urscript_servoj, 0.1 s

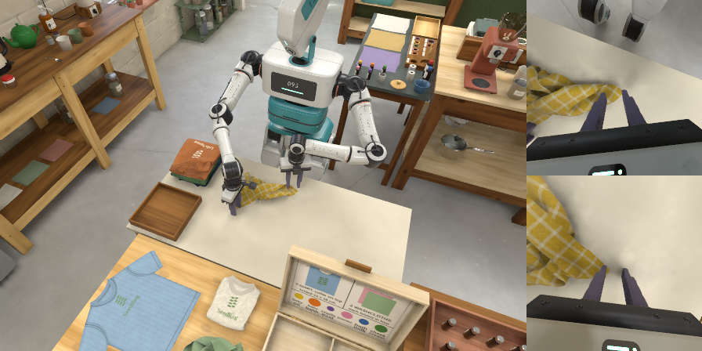R joints 74 5 -77 45 -109 87 -50, 591 -70 813, 0 0 -100, 100 0 0, 36. L joints 66 35 -77 114 -109 97 -74, 385 118 844, 0 0 -100, -50 87 0, 36. Torso joints 354. Base. Camera 1292 377 2018, -59 -26 -76, -41 91 0
servoj([1.2863, 0.0792, -1.3445, 0.7926, -1.9093, 1.5141, -0.8777]) # right
rq_move(184) # right
servoj([1.1516, 0.6098, -1.3483, 1.9920, -1.8940, 1.6843, -1.2934]) # left
rq_move(184) # left
set_torso([0.354])
set_base([0.000, 0.000, 0.0000])

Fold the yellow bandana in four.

servoj([1.2850, 0.0794, -1.3453, 0.7926, -1.9107, 1.5114, -0.8780]) # right
servoj([1.1444, 0.6080, -1.3543, 1.9828, -1.9045, 1.6742, -1.2998]) # left
